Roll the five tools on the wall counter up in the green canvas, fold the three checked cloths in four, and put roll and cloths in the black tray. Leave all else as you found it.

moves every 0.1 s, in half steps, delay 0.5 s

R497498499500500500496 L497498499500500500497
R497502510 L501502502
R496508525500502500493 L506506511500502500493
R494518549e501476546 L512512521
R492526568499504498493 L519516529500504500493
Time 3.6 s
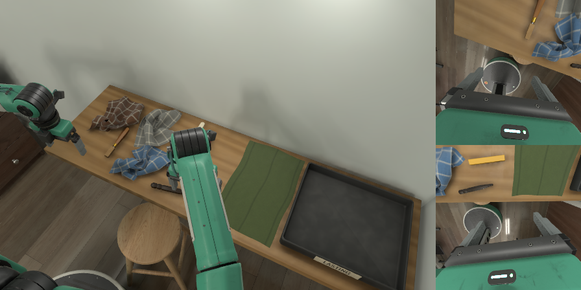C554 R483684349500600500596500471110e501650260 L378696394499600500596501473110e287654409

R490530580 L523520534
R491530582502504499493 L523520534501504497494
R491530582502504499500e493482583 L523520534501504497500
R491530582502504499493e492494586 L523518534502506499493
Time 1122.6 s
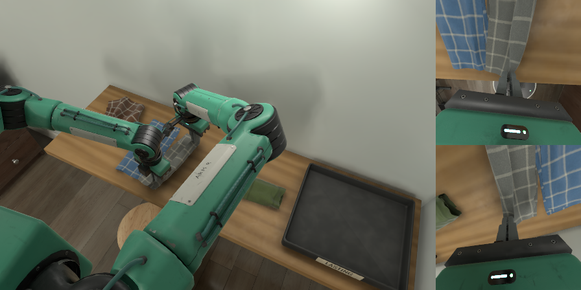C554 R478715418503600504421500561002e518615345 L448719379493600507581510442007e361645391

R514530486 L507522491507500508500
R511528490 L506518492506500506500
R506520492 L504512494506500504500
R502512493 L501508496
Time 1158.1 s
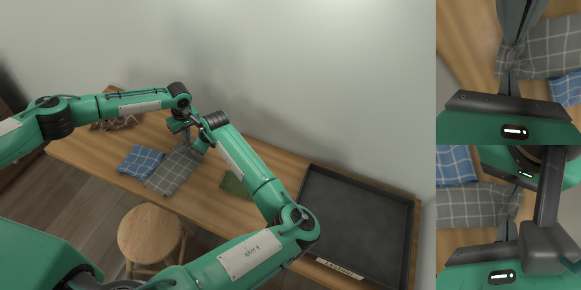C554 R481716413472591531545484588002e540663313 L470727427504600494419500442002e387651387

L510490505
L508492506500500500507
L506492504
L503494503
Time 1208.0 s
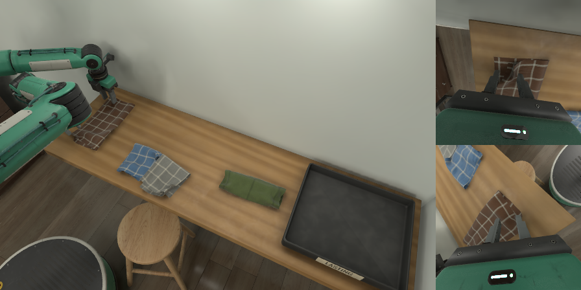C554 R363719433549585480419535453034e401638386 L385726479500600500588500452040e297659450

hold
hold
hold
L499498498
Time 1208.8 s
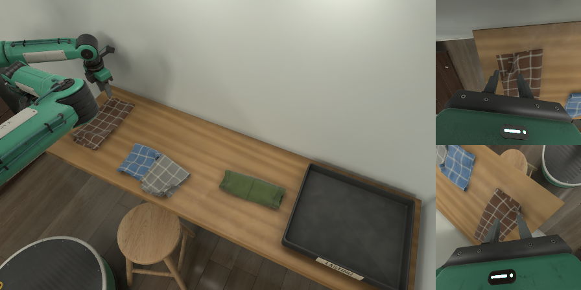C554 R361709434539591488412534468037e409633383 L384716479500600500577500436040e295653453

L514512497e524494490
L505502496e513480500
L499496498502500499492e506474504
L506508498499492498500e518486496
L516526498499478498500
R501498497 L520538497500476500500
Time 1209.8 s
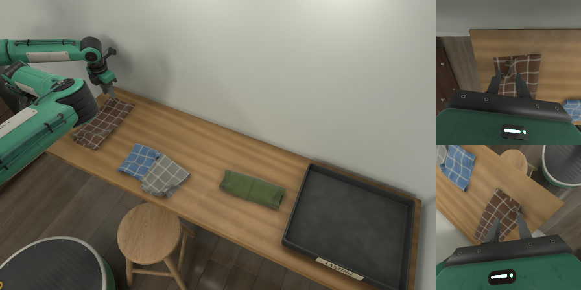C554 R361709434539591488412534468037e409633383 L387719480500600500582500442032e299650452

L499510498e514496493
L499504498e513498493
hold
hold
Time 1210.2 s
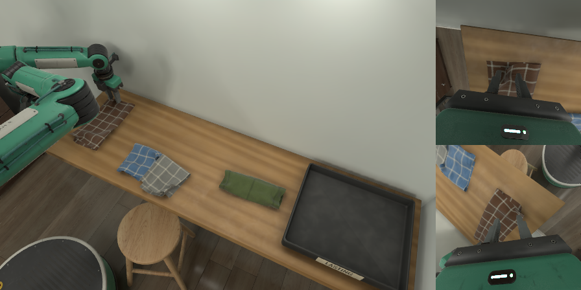C554 R361709434539591488412534468037e409633383 L390727480500600500588500452032e304653449

hold
L499498496500500500489
hold
hold
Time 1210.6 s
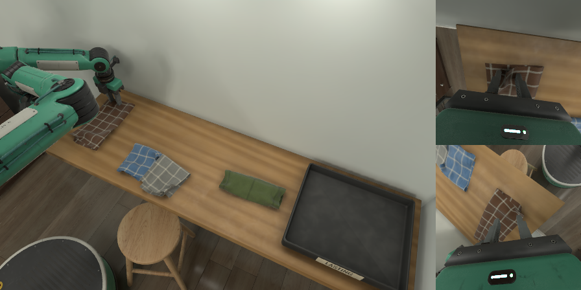C554 R361709434539591488412534468037e409633383 L390730480500600500588500452032e305653448

hold
L499496498500500500479
hold
hold
hold
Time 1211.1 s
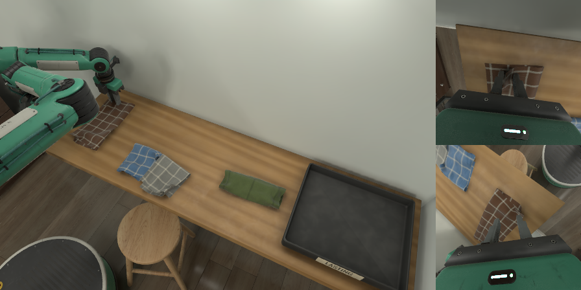C554 R361709434539591488412534468037e409633383 L390731480500600500588500452021e305653448

hold
hold
hold
hold
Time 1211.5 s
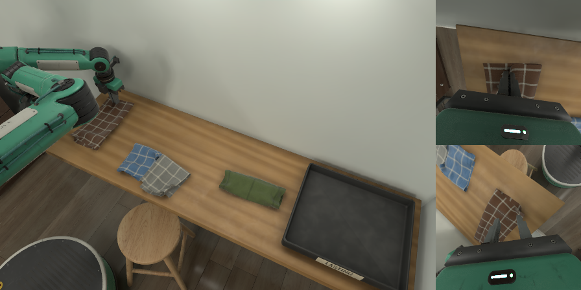C554 R361709434539591488412534468037e409633383 L391730480500600500588500452003e305652448

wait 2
R511498490505506502500
R523496481508510506500 L499496496503500501500
R541492473514516510500 L499494496503500503500
R550492468519520512500 L499494496502500506500
R555492464522522514500 L499494496
R554492466522522514500 L499494496501500504500
R551492469522522514500 L497494499503500503500
R548494475522522514500 L497494499503500503500
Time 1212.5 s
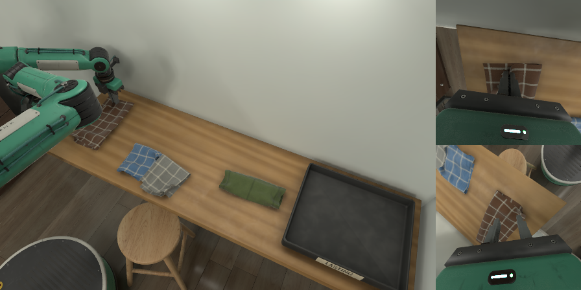C554 R364709432536593490409533474037e416633379 L390730480500600500588500452003e305652448

R543496478520522514500 L497492497501500504500
R540496480520524514500 L497492497502500506500
R538498480515526514500 L497494497504500505500
R538500480509528514500 L497494497505500507500
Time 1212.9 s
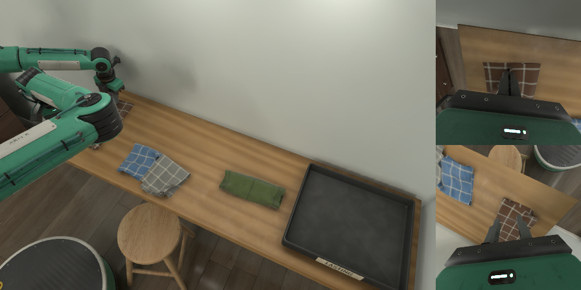C554 R374708426527596499404527491037e429632369 L391729480497600501588503452003e307652448

R537500485505530513500 L497492497503500508500
R536500487505530515500 L497492499503500508500
R535500490505530515500 L496492499505500507500
R535498492505530515500 L497492497505500507500
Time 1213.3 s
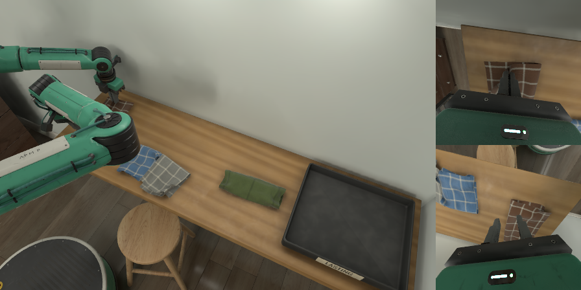C554 R384707421518598510402517510037e441634354 L390728480494600503587507452003e308651447

R534498494505530513500 L497492497505500507500
R535498496505530513500 L496494499505500509500
R534498501505530513500e512506468 L496492499503500509500
R534498505505530513500e511504471 L497492497503500508500
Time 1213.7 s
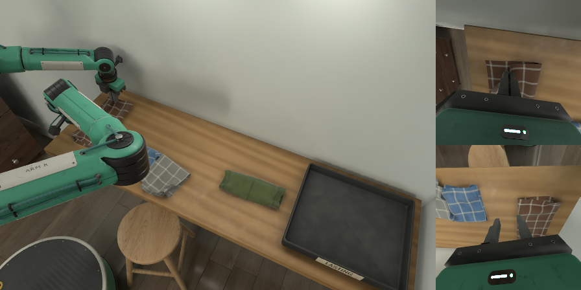C554 R392707418510599512405506532037e448636343 L390727479489599505587512452003e311650445

R532498508505530515500e508508474 L495492498505500507500
R530498508505530515500e507508476 L495494498505500507500
R529498511507530513500 L495492498505500507500
R526498514507528513500 L495492498503500508500
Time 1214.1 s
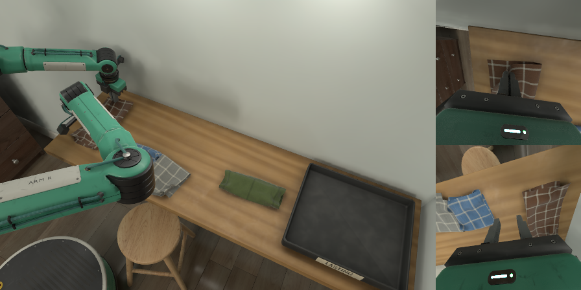C554 R400707417502599514415494552037e452639334 L390726480484598508586518453003e314649443

R522498515505526513500 L497492497503500508500
R518498515504524511500 L497494497504500505500
R513498512503518508500 L496494499504500505500
R507498508502512506500
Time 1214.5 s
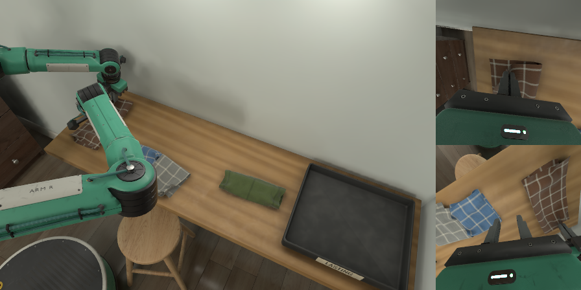C554 R408707419494598518431483571037e454640326 L390725479478597511585525453003e318648441

L495496498
R500498500
hold
hold
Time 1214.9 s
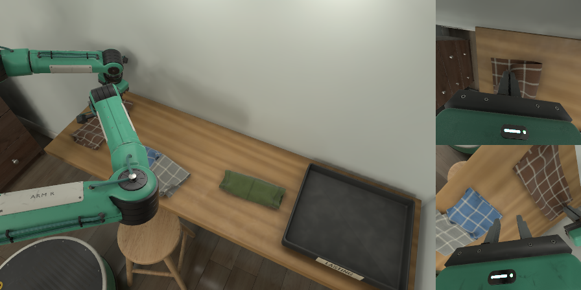C554 R413707422489597523448475581037e454642324 L390724479473595513584530454003e321648438

hold
hold
R496498499 L495498498
R494498500 L492498496
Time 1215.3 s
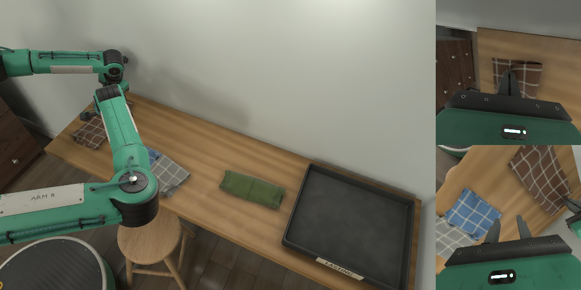C554 R414707423488596524451473583037e454642324 L390724479472595514583531454003e321648438

hold
hold
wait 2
L497488497501500504500
L499480496503500508500
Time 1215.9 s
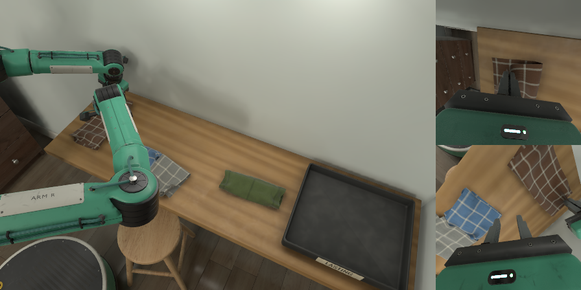C554 R414707423488596524451473583037e454642324 L390724479472595514583531454003e321648438

L501474496505500509500
L500476494505500507540
L496484495504500505540
L495492498501500502540
L494498500500500500523
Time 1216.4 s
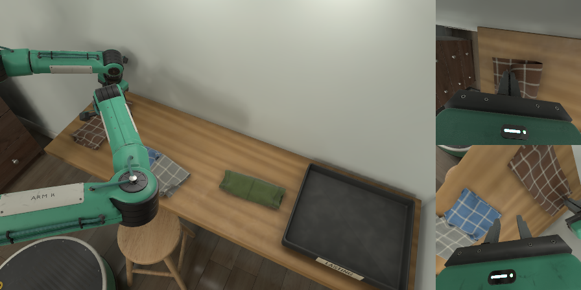C554 R413707423488596524451473583037e454642324 L390723479471595514583532454003e321647438

hold
hold
hold
hold
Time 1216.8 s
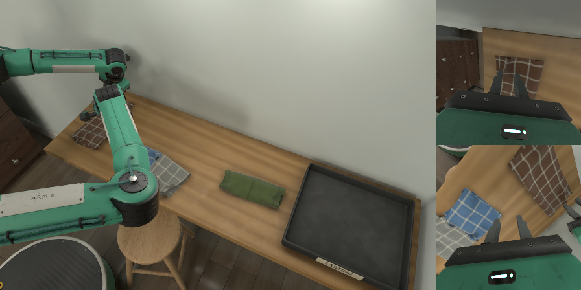C554 R414707423488596524451473583037e454642324 L391719478466593516581537455036e324646435

L495496498
L493486498496506495500
L493474498492510490496
L490468501490510489500
L492470501490510491500
L495480498494506494500
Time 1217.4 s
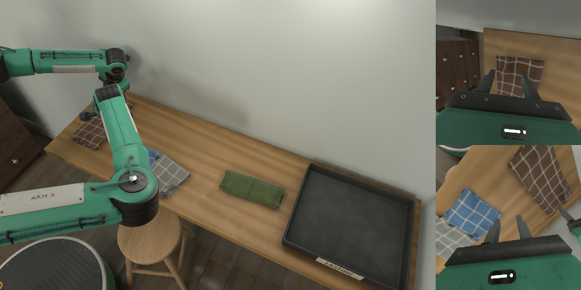C554 R413707423488596524451473583037e454642324 L391719479466593516581537455059e325646435

L497490497
hold
hold
R498496507500506500500 L494500500499508496500
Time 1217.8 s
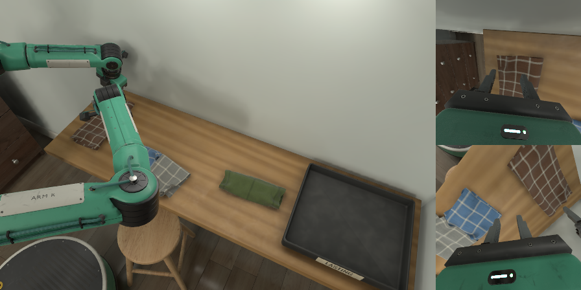C554 R413707424488596524451473583037e454642324 L390715479473595513580530448055e317643443

R500498517498510501500 L488500502498514494497e484496514
R499498528497516503500 L483500506495522493500
R499500534495520504500 L482498509493528492500
R501502538495522504500 L482498509492530490500
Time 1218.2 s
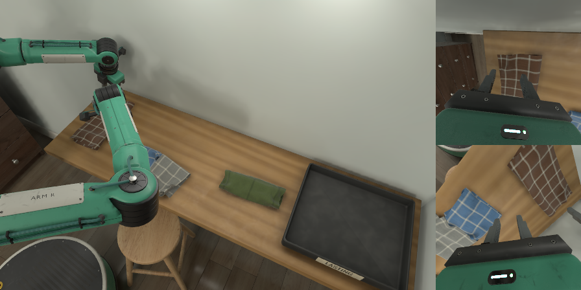C554 R414707423488596524451473583037e454642324 L390713479475596512580528446055e316642444

R499504540495522504500 L482498509492530488497
R499504539495522504500 L483500506492532490500
R497506539495522504500 L485500505492532490500
R495506540495522504500 L487500505492530490500
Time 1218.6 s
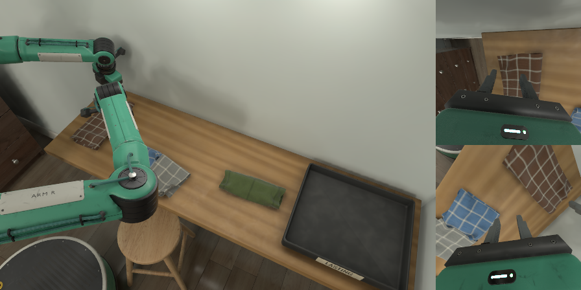C554 R414707427489596524457474586037e453642327 L389714479479597512575524439052e311642447

R495508540495522504500 L487500505492530490496
R495508540495520504500 L489502504492530490500e478504510
R495508540495520504500 L492500503494532489500e480500509
R495508540495522504500 L492498503494532489500
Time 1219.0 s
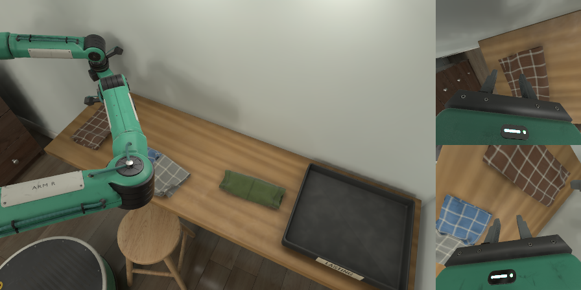C554 R414708435489597521472476593037e450644335 L386714481489599510561515422049e302642453

R493508541495522504500 L492500501492532490500
R491508541494520502500 L492502503495530493500
R491510541494520500500 L494504502498532494497
R492514543494520500500 L496506501501534496500
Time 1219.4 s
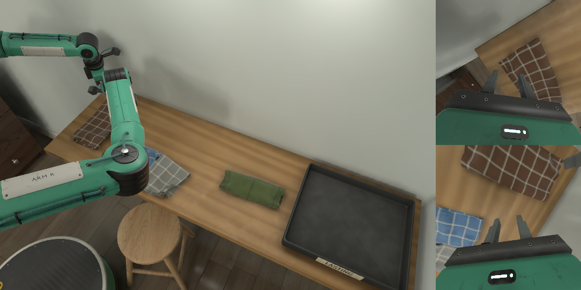C554 R414710444489598519488480597037e445645344 L383715483498600506542506410045e295643456

R489516542494520500500 L494508502501532496500
R487516543494520500500 L497508503501532496500
R486518545494520500500 L498510505499534496500
R486520545494518500500 L498510505499534498500
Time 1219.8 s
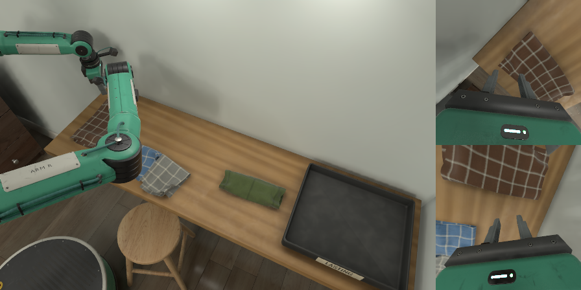C554 R413712453489598516503484599037e439646353 L382715483505600501521500402045e290644458

R486520543494518500500 L499510504501532497500
R484518539496518499500 L501510502501528496500
R484516533496516499500 L500510500501526496500
R489512523496512499500 L498508501501520497500
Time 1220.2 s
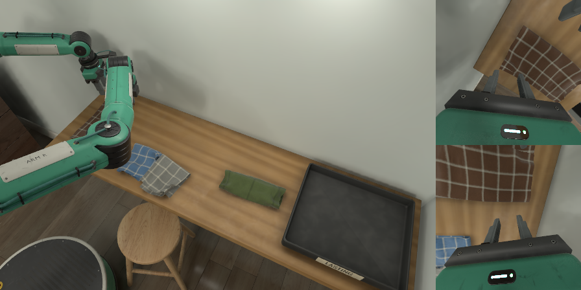C554 R410716464490599512520490598037e427648366 L382717485509600499493500400042e288646458

R493506515498508501500 L500504500500514500500
R496502506 L501500497500506500500
hold
hold
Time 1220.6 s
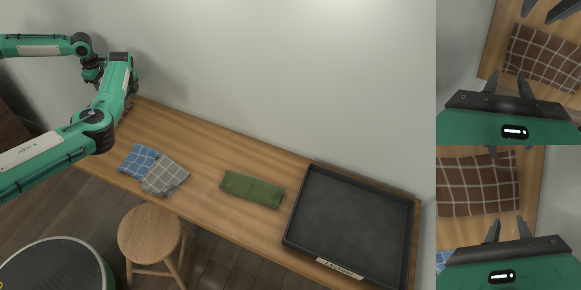C554 R407721473491599508532495594037e414649377 L382720486511599496471500404042e288648457

hold
hold
hold
R501496496 L500498500
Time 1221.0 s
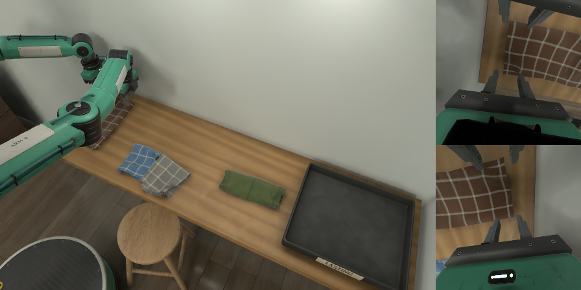C554 R406723477491599507537497593037e408650380 L382721486511599495463500407042e289649457

R502496493 Le511496496
L501496497
hold
hold
hold
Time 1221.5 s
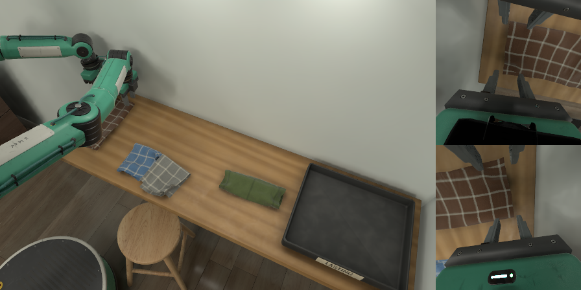C554 R406723477491599507537497593037e408650380 L382721486511599495463500407042e289649457

R499496496
R499494496e492502507 Le506506498
Re498508505 L499496496e504512501
Re501514504 Le503518501
Re501518504 Le503520503
Re501520504 Le505520502
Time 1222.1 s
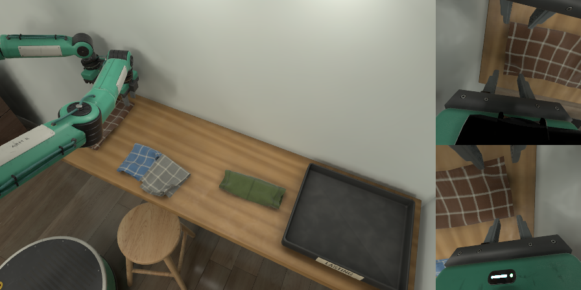C554 R406723476491599507537497593037e409650380 L382721486511599496463500407042e289648457

Re499520504 L499498498e505520502
R499498496e498518505 Le504518501
Re494516506 Le506516500
hold
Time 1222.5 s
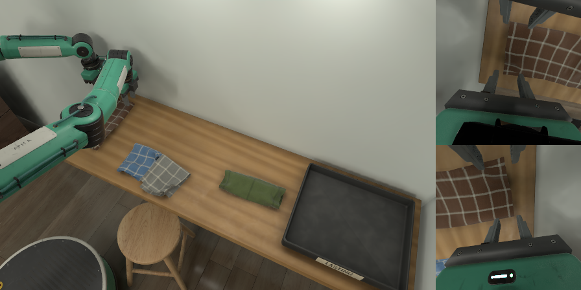C554 R406723476491599507537497593037e411651380 L382721486511599496463500407042e289650458

hold
hold
hold
R496512499496500499500
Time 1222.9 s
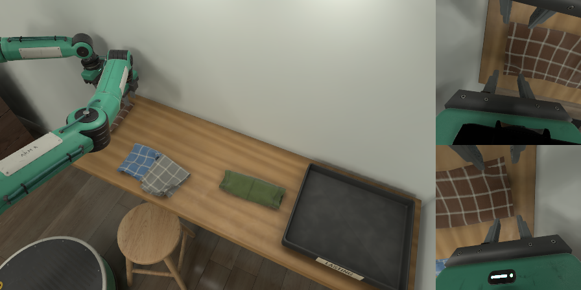C554 R406723476491599507537497593037e413655379 L382721486511599496463500407042e288654459

R495524504492500501497
R493532505488500502500
R496530499487502500500
R494524494
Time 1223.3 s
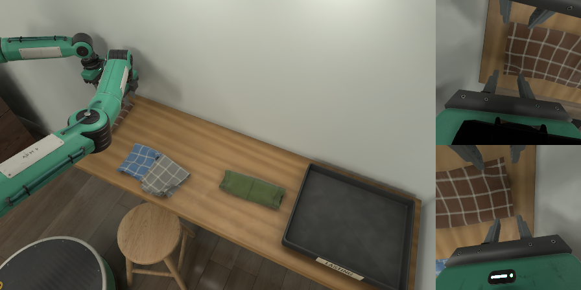C554 R406722476491599507537497593037e413655379 L382721486511599496463500407042e288654459

R497514491497500499500
R501506491
hold
R497500491
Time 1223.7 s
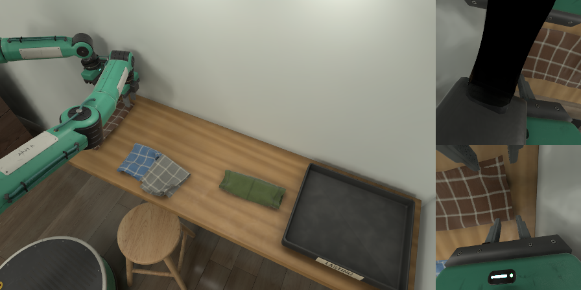C554 R406728478490600500537503593034e398657387 L382721486511599495463500407042e288654459

hold
hold
Re506506498
R498502488
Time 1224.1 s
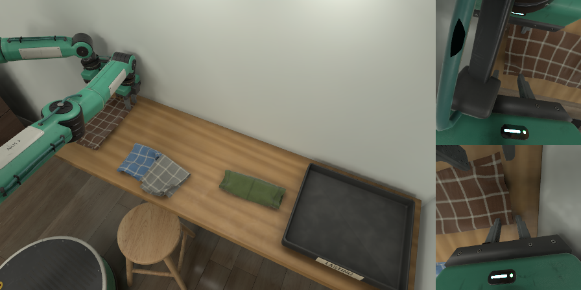C554 R406731478490600498537505593034e389657390 L382721486511599496463500407042e288654459

R497504486
hold
hold
hold
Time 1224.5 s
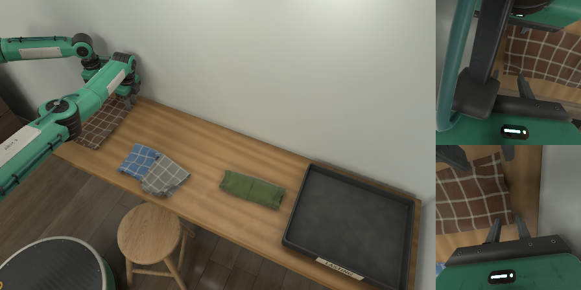C554 R406731478491600498537505593034e390657390 L382721486511599496463500407042e288654459

R495504485499500503493
R494504483499500503486
R494504483
R496504482498500501490
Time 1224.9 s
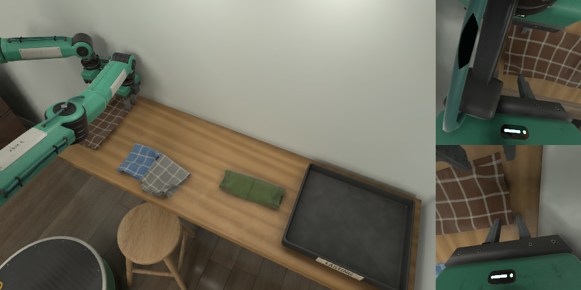C554 R406731478491600499537504593034e394658388 L382721486511599496463500407042e288654459

R496504482500500500490
R497504484500500500493
R497504486500500500494
R496506489498500501495
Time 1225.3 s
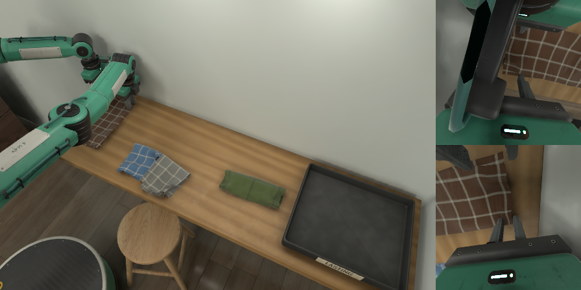C554 R405731477491600499537505593022e398658387 L382721486511599495463500407042e288654459

hold
hold
hold
hold
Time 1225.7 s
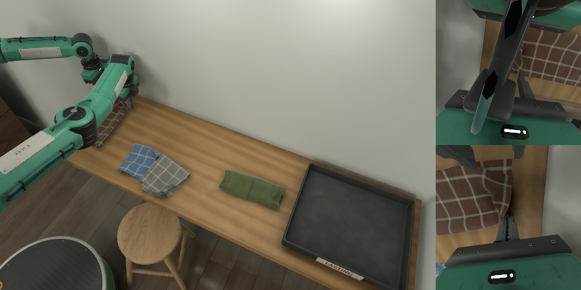C554 R405731476491600499537505593004e402659385 L382721486511599496463500407042e288654459

hold
R497496491506500504500
R494484489509500507500
R493468487515502514500
R490456489517500517500
R489456487517500517500
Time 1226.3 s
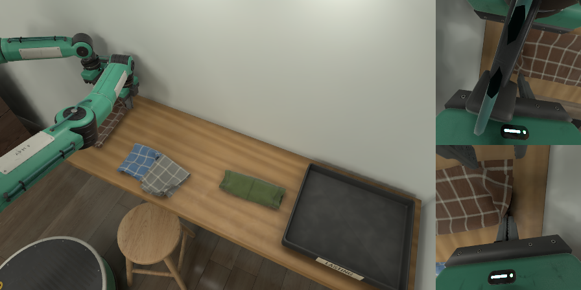C554 R405731476491600498537505593002e402659385 L382721486511599496463500407042e288654459

R485462488514500516500
R486472490509500514500
R491480493505500509500
R494490496
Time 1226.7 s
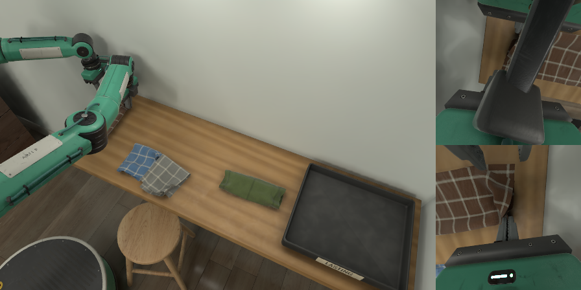C554 R404728475486599504537502593002e411659379 L382721486511599495463500407042e288654459

R497494497
hold
hold
R499498496
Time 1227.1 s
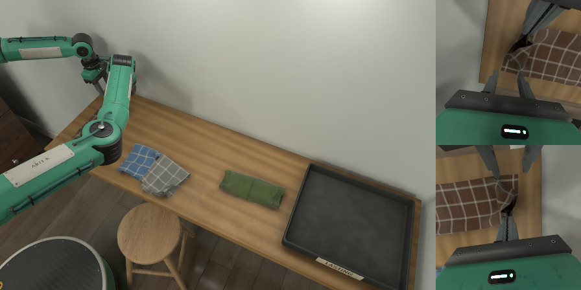C554 R401721473475596513537497593002e422659372 L382721486511599496463500407042e288654459

hold
R499502498 L499500498500502500500
R503508501 L501502497498504501500
R503516503497500497500 L503504497499506503500
R506524506494500496500 L505506496498510505500
R506528506495500493500 L505508496498510505497
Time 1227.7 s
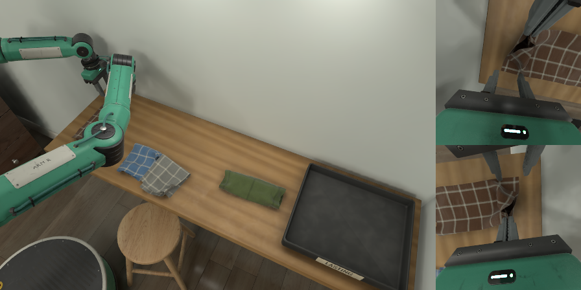C554 R401719472473595514537497593002e423659371 L382721486511599495463500407042e288654459

R508526506496500495500 L506508498498510505500
R508522504496500495500 L504506499499508504500
R503514501 L503502497499506503500
R501508497 L499500498
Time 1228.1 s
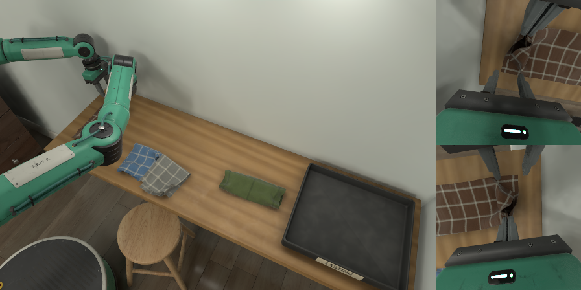C554 R402723474475596512537498593002e420660373 L383722486509599494459498409042e291655458

R499502498499500498500
hold
hold
hold
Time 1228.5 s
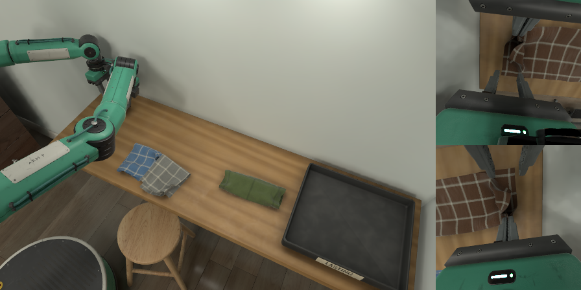C554 R403728475477597509537500593002e415660376 L384724486506599492454495411039e294655456

hold
hold
R501496496504500505500 L503498497504500499500
R501496496507500513500 L509502495509500497503
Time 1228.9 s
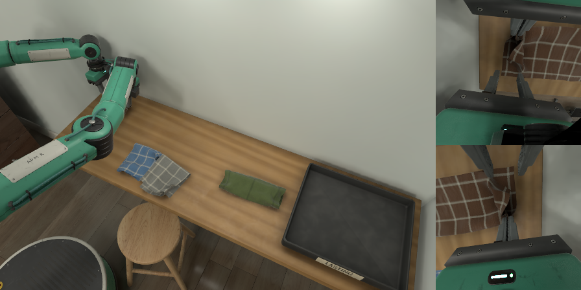C554 R403728475478597509537500593002e414660377 L384724486506599491453495412039e295655456

R501498496509500518500 L516506492514500493500
R501498496512500521500 L522512490516500490500
R502498493514500521500 L524518490511500494500
R502498493512500517500 L524522490
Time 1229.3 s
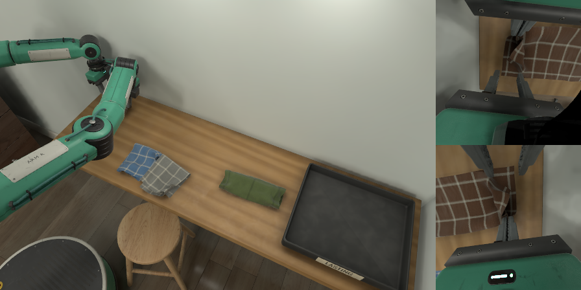C554 R403728475477597510537500593002e414661377 L384724486506600492453496412039e295655456

R501498496508500510500 L516522492
L505520496
L497512499
R497496497500500500500 L497506499
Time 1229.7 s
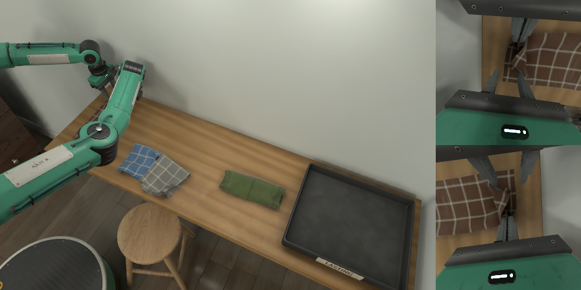C554 R404728475464592517537498593002e419665373 L389727485511599502454506412042e295657456

hold
R499498496
hold
hold
